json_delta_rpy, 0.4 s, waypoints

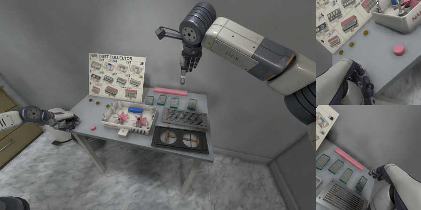R 625 20 301, 0 0 -100, 100 0 0, 96, tips 15 -12 123, 21 106 124, 4 106 125, -13 107 122, -28 104 102. L 451 581 0, 0 0 -100, -99 13 0, 3, tips 18 -33 107, 19 -58 108, 6 -44 69, -10 -40 61, -21 -40 55. Base. Head 13 40. Camera 132 19 540, 74 17 -65, 23 -97 0

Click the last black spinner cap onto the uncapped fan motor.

{"right": {"position": {"x": 0.1, "y": 0.2, "z": -0.1}}, "left": {"position": {"x": -0.1, "y": -0.6, "z": 20.6}, "grip": 0.01, "thumb": {"thumb_x": 0.2, "thumb_y": -2.7, "thumb_z": -1.5}, "index": {"index_x": 0.5, "index_y": 3.7, "index_z": -2.2}, "middle": {"middle_x": 0.0, "middle_y": 0.0, "middle_z": -3.5}, "ring": {"ring_x": 0.0, "ring_y": 0.0, "ring_z": -2.6}, "little": {"little_x": -0.3, "little_y": -0.7, "little_z": -2.8}}, "base": {"forward": -0.1, "left": 0.0, "turn_left": 0.0}}
